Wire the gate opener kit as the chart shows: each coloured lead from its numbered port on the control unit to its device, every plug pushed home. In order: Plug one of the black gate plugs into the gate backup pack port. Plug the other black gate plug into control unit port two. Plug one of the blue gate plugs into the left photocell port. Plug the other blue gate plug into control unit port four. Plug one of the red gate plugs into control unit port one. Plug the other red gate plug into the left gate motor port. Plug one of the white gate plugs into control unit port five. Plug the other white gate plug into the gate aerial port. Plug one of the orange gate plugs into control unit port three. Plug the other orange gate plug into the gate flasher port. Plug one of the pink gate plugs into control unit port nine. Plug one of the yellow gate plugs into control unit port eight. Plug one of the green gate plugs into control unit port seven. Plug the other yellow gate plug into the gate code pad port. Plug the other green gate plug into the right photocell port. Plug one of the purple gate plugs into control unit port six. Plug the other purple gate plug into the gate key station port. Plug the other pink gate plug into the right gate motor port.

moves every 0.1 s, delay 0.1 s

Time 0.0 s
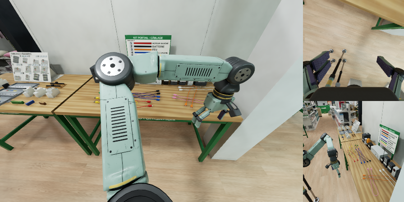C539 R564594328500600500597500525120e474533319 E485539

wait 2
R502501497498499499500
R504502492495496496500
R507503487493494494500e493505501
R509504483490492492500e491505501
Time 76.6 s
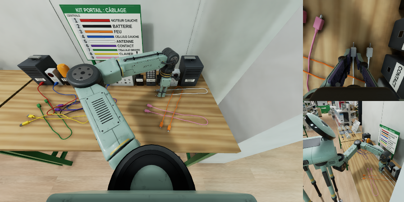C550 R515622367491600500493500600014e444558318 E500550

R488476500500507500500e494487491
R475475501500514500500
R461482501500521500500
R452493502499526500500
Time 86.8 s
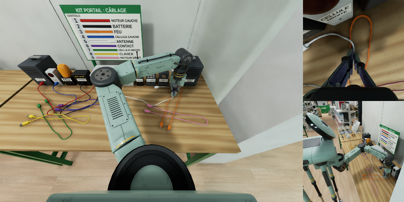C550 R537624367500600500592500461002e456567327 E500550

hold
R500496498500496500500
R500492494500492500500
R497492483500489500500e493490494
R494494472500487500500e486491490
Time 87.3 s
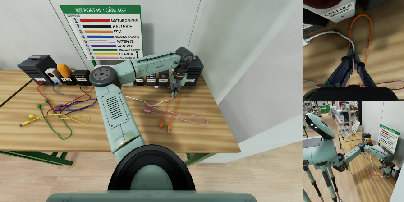C550 R536621364500600500596500471002e454565326 E500550

R493496465500486500500e483493488
R493498462499486500500e483494488
R492500460499486500500e483494487
R492500461499486500500
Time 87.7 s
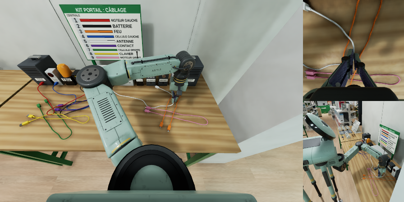C550 R533620345500600501600500494002e447562321 E500550

R492500461499487500500
R492500462499488500500
R492502468499490500500
R493503475499493500500e491496491
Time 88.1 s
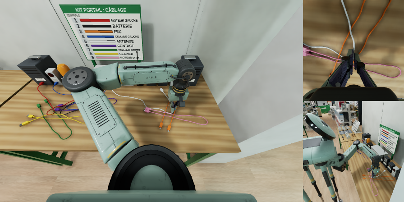C550 R529620331500600501599500511002e441560315 E500550

R495503484
R497502491
R499501496
hold
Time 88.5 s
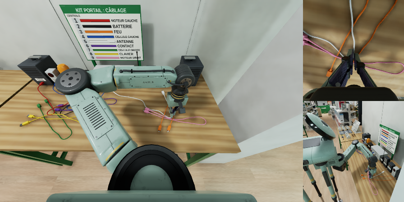C550 R528621327500600500599500512002e439560314 E500550

hold
hold
R500500501500499500516
hold
R500500500500500500500
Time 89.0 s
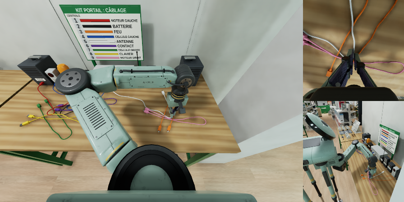C550 R528621327500600500599500513005e439560314 E500550

hold
hold
hold
R500497500
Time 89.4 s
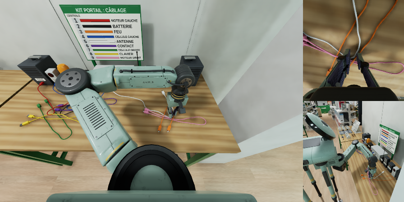C550 R528621327500600500599500513018e439560314 E500550

R500491500
R499484504500500500520
R497479512501499500500
R495480524502499501500
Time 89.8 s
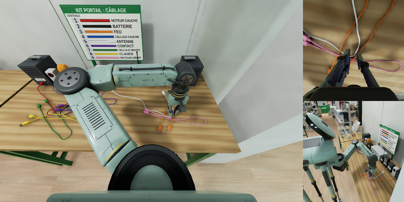C550 R528616328500600500599500513019e439558313 E500550

R492490537503499501500e502495500
R491499546504498501500e501499501
R490502549504498500500e503502503
R490503548504498501500
